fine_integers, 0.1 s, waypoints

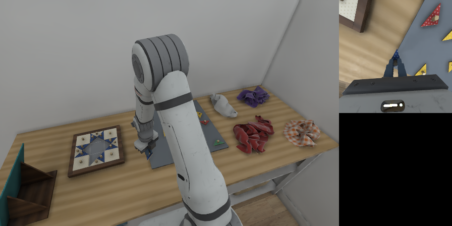R 472 94 875, 1 0 -100, 54 -84 1, 11. Base. Camera 3 126 1577, 70 -21 -68, -29 -96 0
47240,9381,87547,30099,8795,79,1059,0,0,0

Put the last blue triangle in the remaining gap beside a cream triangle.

49560,17037,87547,30124,8922,66,0,89,0,0
